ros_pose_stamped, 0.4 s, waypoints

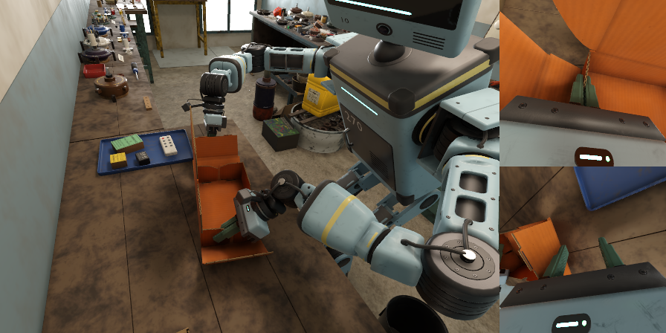R 572 -143 51, 15 36 -92, -7 -93 -37, 58. L 613 189 39, 76 -6 -64, -8 -100 0, 2. Base. Camera 688 560 574, -27 -72 -64, -95 29 7
right_pose: {position: {x: 0.5722, y: -0.1433, z: 0.0509}, orientation: {x: -0.979, y: 0.051, z: -0.067, w: 0.185}}
right_gripper: {position: 0.0579}
left_pose: {position: {x: 0.6126, y: 0.1889, z: 0.0393}, orientation: {x: 0.906, y: -0.038, z: 0.422, w: 0.016}}
left_gripper: {position: 0.0020}
base: {forward: 0.0000, left: 0.0000, turn_left: 0.000}

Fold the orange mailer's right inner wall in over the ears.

right_pose: {position: {x: 0.5814, y: -0.0685, z: 0.0782}, orientation: {x: -0.953, y: 0.075, z: -0.149, w: 0.255}}
right_gripper: {position: 0.0580}
left_pose: {position: {x: 0.6121, y: 0.1894, z: 0.0306}, orientation: {x: 0.910, y: -0.039, z: 0.413, w: 0.014}}
left_gripper: {position: 0.0004}
base: {forward: 0.0001, left: 0.0000, turn_left: 0.000}
